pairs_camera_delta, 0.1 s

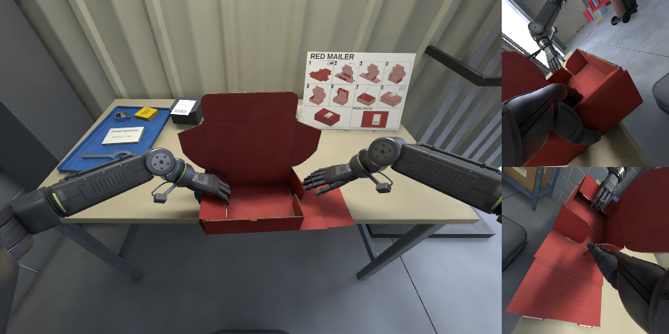R 246 83 627, 11 69 71, -96 -11 26, 24, tips 46 88 62, 22 120 82, 3 129 85, -15 121 82, -33 103 72. L -110 106 616, 11 67 73, -99 9 7, 52, tips 13 -12 105, 18 -79 105, 3 -73 105, -11 -78 102, -23 -79 90. Base. Head 0 47. Camera 1337, 0 -68 -73

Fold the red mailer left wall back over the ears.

R: position x=-44 y=+10 z=-20 rotation rx=-2.6 ry=+10.4 rz=+6.1 grip=-1 thumb thumb_x=-1 thumb_y=+0 thumb_z=+0 index index_x=+1 index_y=+1 index_z=+0 middle middle_x=+0 middle_y=+0 middle_z=+0 ring ring_x=+1 ring_y=+0 ring_z=+1 little little_x=+0 little_y=+0 little_z=+1 | L: position x=+0 y=+4 z=+3 rotation rx=-0.3 ry=-0.1 rz=+0.7 grip=-15 thumb thumb_x=-2 thumb_y=-19 thumb_z=-3 index index_x=+1 index_y=+23 index_z=+0 middle middle_x=+0 middle_y=+6 middle_z=-1 ring ring_x=+0 ring_y=+5 ring_z=+0 little little_x=+0 little_y=+2 little_z=+1 | base forward=+0 left=+0 turn_left=+0.0 | head pan=-0.1 tilt=+0.0
